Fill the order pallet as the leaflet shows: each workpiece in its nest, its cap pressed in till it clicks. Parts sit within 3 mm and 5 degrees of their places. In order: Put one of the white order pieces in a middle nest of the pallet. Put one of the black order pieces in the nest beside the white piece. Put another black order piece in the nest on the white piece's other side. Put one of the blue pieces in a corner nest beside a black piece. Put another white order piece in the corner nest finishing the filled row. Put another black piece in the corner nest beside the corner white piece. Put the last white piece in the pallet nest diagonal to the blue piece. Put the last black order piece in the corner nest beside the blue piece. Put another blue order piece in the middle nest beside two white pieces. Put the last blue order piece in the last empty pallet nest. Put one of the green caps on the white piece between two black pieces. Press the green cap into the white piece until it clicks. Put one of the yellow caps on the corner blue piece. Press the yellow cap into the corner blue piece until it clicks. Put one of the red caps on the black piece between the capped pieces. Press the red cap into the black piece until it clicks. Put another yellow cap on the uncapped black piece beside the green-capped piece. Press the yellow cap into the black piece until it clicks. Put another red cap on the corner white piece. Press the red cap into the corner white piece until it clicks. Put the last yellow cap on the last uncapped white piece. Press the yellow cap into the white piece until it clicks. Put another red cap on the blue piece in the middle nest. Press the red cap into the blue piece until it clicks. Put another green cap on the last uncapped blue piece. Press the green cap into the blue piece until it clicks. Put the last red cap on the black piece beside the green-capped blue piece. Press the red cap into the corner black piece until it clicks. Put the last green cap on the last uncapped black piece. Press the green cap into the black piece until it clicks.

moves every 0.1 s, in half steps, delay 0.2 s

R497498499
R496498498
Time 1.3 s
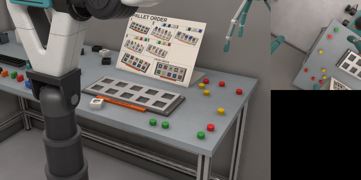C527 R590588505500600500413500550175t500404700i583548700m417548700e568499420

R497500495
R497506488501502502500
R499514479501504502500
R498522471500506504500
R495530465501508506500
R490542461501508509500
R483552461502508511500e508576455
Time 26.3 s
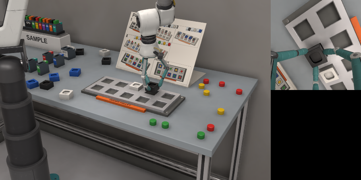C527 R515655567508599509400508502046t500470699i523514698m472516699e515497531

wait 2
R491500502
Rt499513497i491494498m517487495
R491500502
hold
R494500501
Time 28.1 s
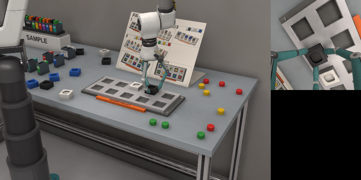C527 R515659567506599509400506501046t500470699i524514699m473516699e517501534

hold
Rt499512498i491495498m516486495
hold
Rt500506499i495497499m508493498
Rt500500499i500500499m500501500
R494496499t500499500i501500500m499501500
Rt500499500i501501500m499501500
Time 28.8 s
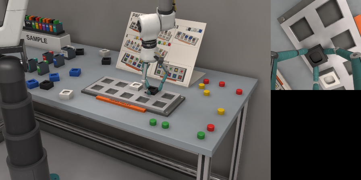C527 R515660567506599509400506501048t500469699i524514699m472516699e517502534

R494494499t500498500i502501500m498500500
R494494501t500498500m498500500
R494486501t500492500i509505500m493504500
R494472501t500491500i511506500m492505500
R494450499t500492500m494503500
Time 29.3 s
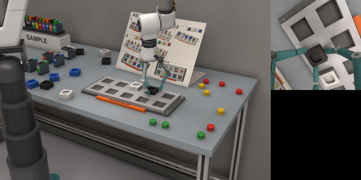C527 R515659567506599509400506501057t500464699i528516699m468518699e517500534

R494428499
R494420499i502501501
R494424501
R492444500
R494466501
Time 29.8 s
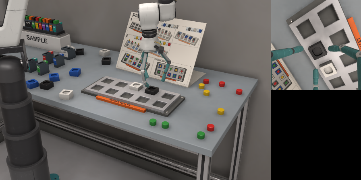C527 R515646567506599509400506501074t500457699i538522700m462521699e510488531

hold
hold
hold
hold
hold
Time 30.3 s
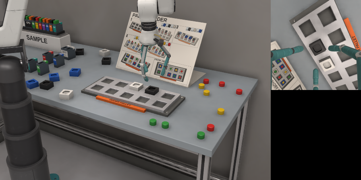C527 R515642567506599509400506501074t500457699i538522700m462521699e508486527

hold
R500498502
hold
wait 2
B500501499
B497508489
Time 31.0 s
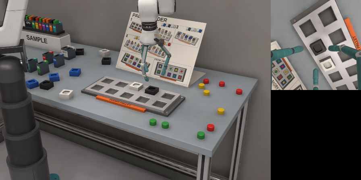C527 R515642567506599509400506501074t500457699i538522700m462521699e508486526

B493519472
B490528459
B490529457
B492522467
hold
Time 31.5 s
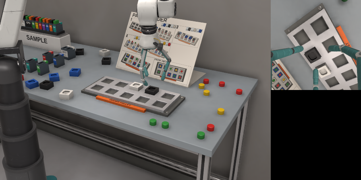C527 R512642551506599508401505510074t500457699i538522700m462521699e498485509

hold
hold
hold
hold
hold
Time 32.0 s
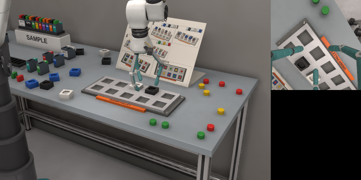C527 R508642543507599508401506514074t500457699i538522700m462521699e496487503

hold
hold
hold
hold
hold
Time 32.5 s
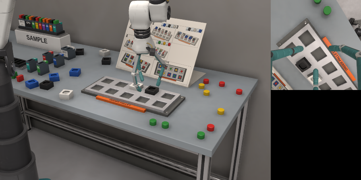C527 R508642543507599508401506514074t500457699i538522700m462521699e496486504

R489500517500496500500
R477500536498490500500
R459500567498486500500
R442502594498486500500e532514583
R431502615498486502500
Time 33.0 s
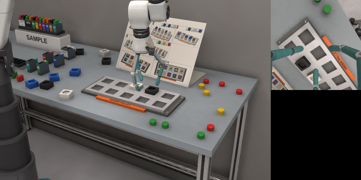C527 R507642546507599508401506511074t500457699i538522700m462521699e498486509

R424504626498486502500
R422504628498484500500
R420504630498484500500
R422502630498484500500
R422502630498486500500
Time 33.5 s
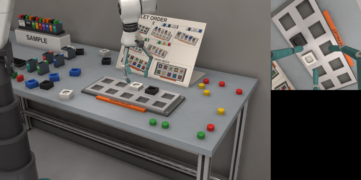C527 R493642569505600507400505500074t500457699i538522700m462521699e505494523

R424502628498486500500
R424502628498486500500
R424500628498484502500
R424500630500484502500
R422500628500484502500
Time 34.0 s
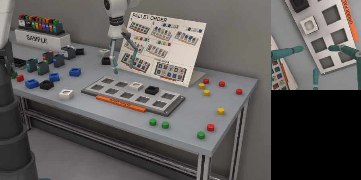C527 R478643595504600505401505490074t500457699i538522700m462521699e513515537

R422502628500486500500
R422502628500486500500
R422502628498486500500
R424500628498486500500
R424500626500484500500e442624606
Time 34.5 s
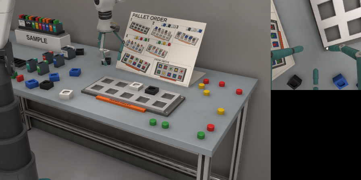C527 R463644622502600504402503479074t500457699i538522700m462521699e513547555

R424500626500484500500e431602611
R422500626500484498500
R422500626500486498500
R422500628500486500500
R424500626500486500500
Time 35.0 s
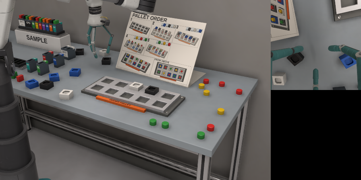C527 R448645648501600503405502468074t500457699i538522700m462521699e499570578

R424500626500484500500
R424500626500484500500
R424502626500484500500
R424504626500486500500
R424506624500486500500
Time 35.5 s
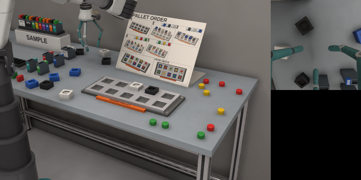C527 R433646674500600501409501459074t500457699i538522700m462521699e477576600

R426518623502486500500
R431530613502484500500
R449544582502484498500
R470550548502486498500
R488538519502490498500
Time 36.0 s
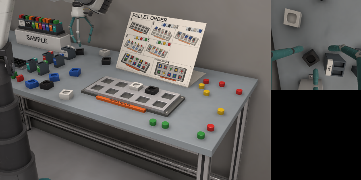C527 R418650699499600499414499449074t500457699i538522700m462521699e450572617

R498522506
hold
hold
hold
hold
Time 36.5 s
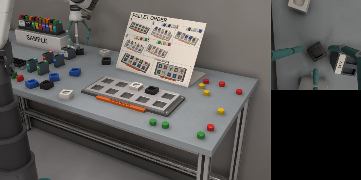C527 R416656704500600500417500445074t500457699i538522700m462521699e444572619

hold
R498496496
R498494494
R499494492
hold
hold
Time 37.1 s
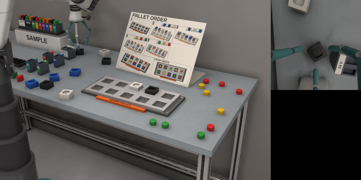C527 R416656704500600500417500445074t500457699i538522700m462521699e445572619

hold
R498524496t500501501i498499500m501500501
R498548496t500507501i493496500m506497501
R498550494t500512500i489494500m510494500
Rt500512500i489494500m511494500
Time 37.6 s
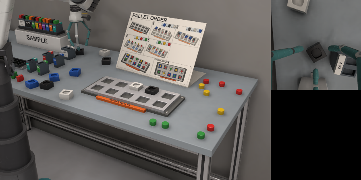C527 R416659703500600500417500445069t500459700i536520700m464521700e444573619

Rt500502499i498499499m502499499
Rt500505499i493496498m507496498
Rt500511497i488493496m513491496
Rt500514497i484491496m518489496
Rt500513497
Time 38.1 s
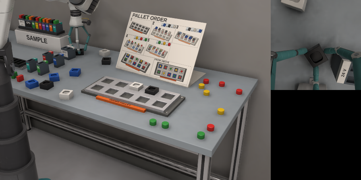C527 R416663703500600500417500445048t500469699i525514699m473516699e443575618

R498494498
R498478498
R503460492500502500500m515489495
R524442472500506500500m515488495
R550434446500512500500
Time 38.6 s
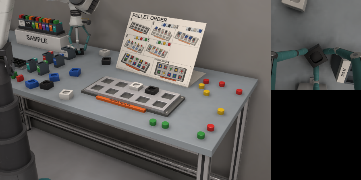C527 R416661703500600500417500445046t500470699i524514698m474516699e444574618

R578450422500514500500
R594468403500516502500
R597486391498518502500
R593492383498518502500
R586496376498518500500
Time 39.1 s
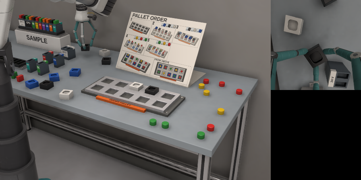C527 R429653691500600501412501452046t500469699i524514698m473516699e462575610

R580496374498518500500
R572496369498518500500
R569496367498518500500
R565496365498518500500
R561496362498518502500
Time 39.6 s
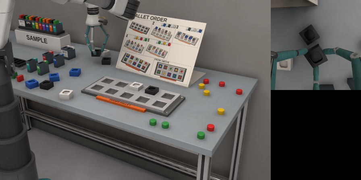C527 R447652664500600501406501465046t500469699i524514698m473516699e491574586

R559496360498518502500
R557496360498518502500
R557496362498518500500m515487495
R557496362498518500500
R557496362498518500500
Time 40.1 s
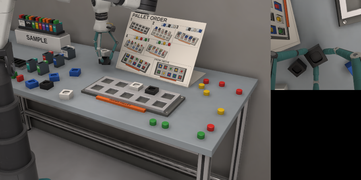C527 R460652636500600501403500477046t500469699i524514698m473516699e508560563

R557496360498518502500
R557496360498516502500
R557496362498518500500
R557498362498518500500i489493497
R554500368498518500500
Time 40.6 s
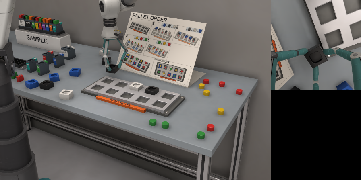C527 R472652609500600500401500489046t500469699i523514698m473515699e515532546

R545508389500518502500
R532516418500516502500
R518516451500512500500
R508510477498506500500
hold
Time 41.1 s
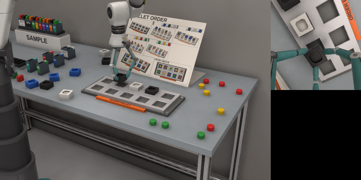C527 R481655588500600500400500501046t500469699i523513698m473515699e513514540

hold
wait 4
R496498500
hold
hold
hold
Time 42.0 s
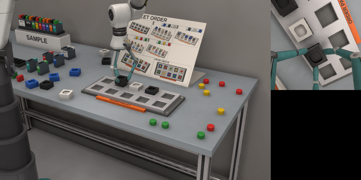C527 R481655587500600499400500502046t500469699i523513698m473515699e513514540

R498500500502502500500
R498504498504502500500
R498510498
R496516498502502500500
R496520498
R496520498
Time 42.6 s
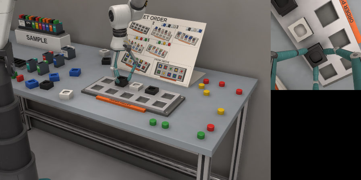C527 R481657588499600501400499502046t500469699i523513698m473515699e513515540

R496514498
hold
hold
hold
Rt500510498i492495498m512490496
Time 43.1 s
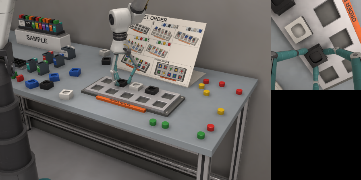C527 R481660588499600501400499503048t500468699i524514698m472516699e514517541

R498496500t500503499i497498499m504497499
Rt500499500i501500500m499500500
Rt500499500i501501500m499501500
R498494498t500499500i501501500m499501500
R496488498t500498500i502501500m498501500
R492474501t500494500i506503500m495502500
R483462507t500490500i511506500m492504500
R456460527500494500500i510506501
R424466548500488500500t500496501
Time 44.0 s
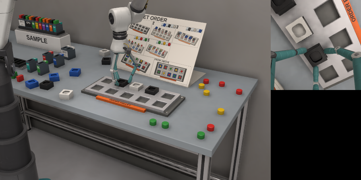C527 R481658588499600501400499503059t500463699i529517699m468518699e513515540

R401480566500482500500
R388488575500480500500m499501500
R383494579500480500500
R381496579500480498500
R381498579500482498500
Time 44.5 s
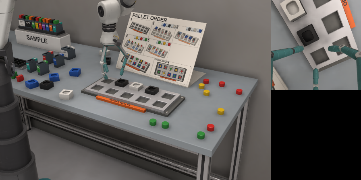C527 R465653599499600501400499493073t500457700i537521700m463521699e515531546

R381498579500482498500
R381496579500482500500
R379496579500480500500e437634591
R381498579500480498500e426616597
R386502575500480498500
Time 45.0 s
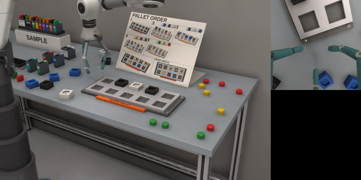C527 R444653613499600500402499482073t500457700i537521700m462522699e510558558

R405510563500480498500
R428518545500480498500
R458516523502486500500
hold
R494502502
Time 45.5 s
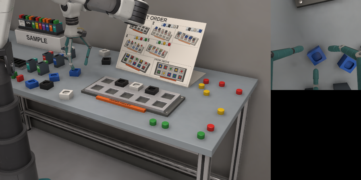C527 R422655628500600499406500467073t500457700i537521700m462522699e494580578

hold
hold
hold
hold
hold
R500496496
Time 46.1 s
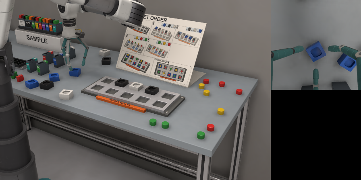C527 R421656629500600500406500465073t500457700i537521700m462522699e493580578

hold
hold
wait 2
R498526496t500506500i495497500m505497500
R500550496t500511500i490494500m509495500
R500550496t500512500i490494500m510494500
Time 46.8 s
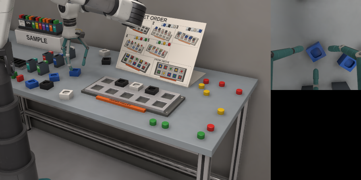C527 R421656629500600500406500465071t500458700i536521700m463521699e494580577

Rt500506500i491495500m510494500
Rt500506500i495497500m504498500
Rt500504499i498499499
Rt500509498i492495498m508494498
Rt500514496i485491495m516489495
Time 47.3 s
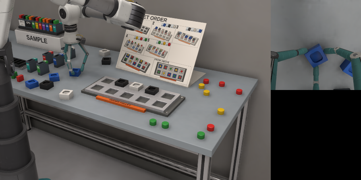C527 R422662629500600500406500465049t500469700i525515700m472517700e493582576

R496500498t500515496i484490495m518488495
R496496498m517488495
R498478496i486492496m517487495
R507458490
R536442473500508498500t500513497
R568440447500516498500
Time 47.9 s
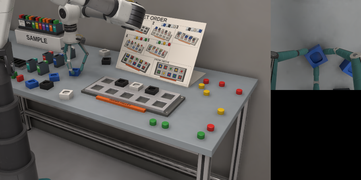C527 R422660629500600500406500465046t500471699i523514699m473517699e494581576

R596454427500524500500
R611470414500526500500
R617486409498528500500
R619492409498526500500m516486495
R619498409498526500500
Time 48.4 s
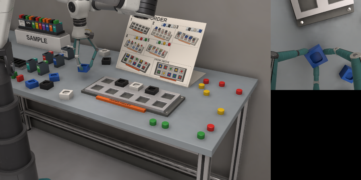C527 R440653616500600500402500479046t500471699i523514699m473517699e508563561

R617502413500526500500
R598508425500528500500
R575514444500526500500
R543512465500520500500
hold
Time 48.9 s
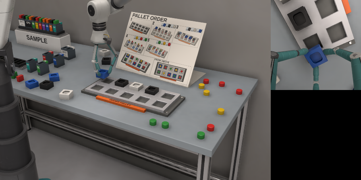C527 R462654600500600500400500497046t500471699i523514699m473516699e515533547

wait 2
R498498496
hold
R498500496m517485494
R500502496502498500500
R500506496
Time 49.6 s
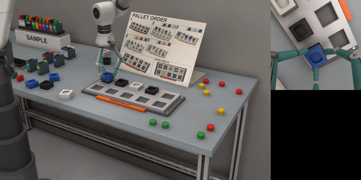C527 R465655597500600500400500502046t500471699i523514699m472516699e515530546

R500512498m516486495
R498516498502500500500
R498520498
R498518498
hold
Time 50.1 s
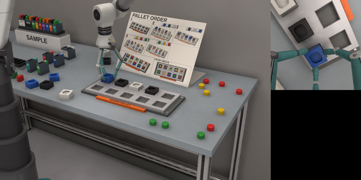C527 R465657597500600501400500502046t500470699i522514699m472516699e515530546

hold
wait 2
R498498498t500507499i494496499m508493498
R498496498t500499500i500500501m500500501
Ri501500500m499500500
R498496498t500499500i501501500m499500500
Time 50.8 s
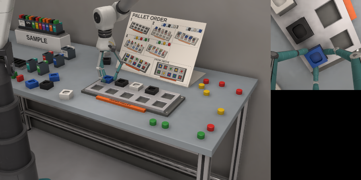C527 R465660597500600501400500502048t500470699i523515699m471517700e515532547

R498494498t500498500i502501499m499500499
R498490498t500497500m498501500
R494474504t500492500i509505500m493504500
R487462515t500490500i512506501m490505500
R470460548500502500500m494503500
R453466583500506500500m499501500
